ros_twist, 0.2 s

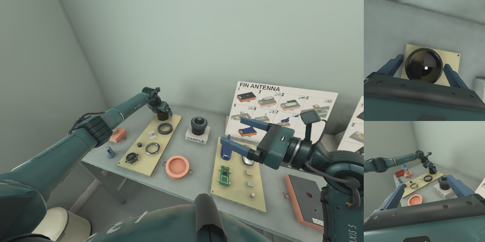R 390 -103 265, 58 79 -19, 81 -59 1, 110. L 718 235 51, 47 -10 -87, -21 -98 1, 104. Base. Camera 113 14 519, 75 12 -65, 16 -99 0

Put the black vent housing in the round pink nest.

right_twist: {linear: {x: 0.000, y: 0.000, z: 0.000}, angular: {x: 0.00, y: 0.00, z: 0.00}}
right_gripper: {position: 0.110}
left_twist: {linear: {x: -0.002, y: 0.003, z: -0.001}, angular: {x: 0.00, y: 0.00, z: 0.04}}
left_gripper: {position: 0.064}
cmd_vel: {linear: {x: 0.000, y: 0.000}, angular: {z: 0.00}}
